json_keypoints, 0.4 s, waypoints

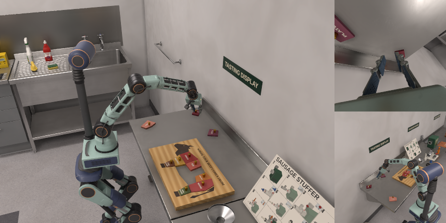R 664 151 113, 29 44 -85, -83 56 1, 34. Base. Camera 155 -1556 1142, 15 85 -50, 98 -19 -2
{"arm": {"points": [629.0, 98.0, 215.3, 686.3, 135.5, 113.1, 641.5, 165.9, 113.5]}, "base": [0.0, 0.0, 0.000]}

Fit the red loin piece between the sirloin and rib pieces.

{"arm": {"points": [669.8, 162.0, 198.1, 710.3, 218.6, 96.7, 657.5, 230.5, 96.7]}, "base": [-0.3, 0.1, 0.000]}
